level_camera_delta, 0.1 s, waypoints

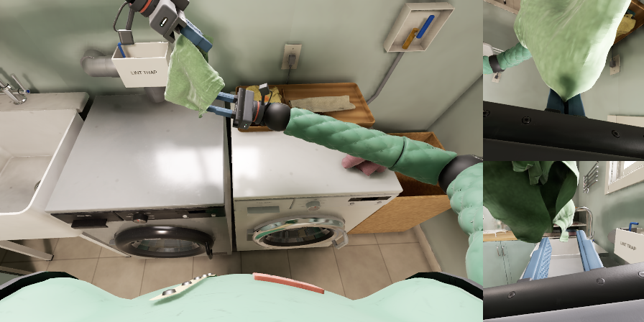R -86 455 508, -96 -27 3, 9 -19 98, 37. L -80 275 490, 64 74 18, -26 0 97, 2. Base. Head 0 56. Camera 723, 0 83 55, 100 0 0

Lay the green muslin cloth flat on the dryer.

R485496500500500500500 L500500500500500500500 B500499500 E500499
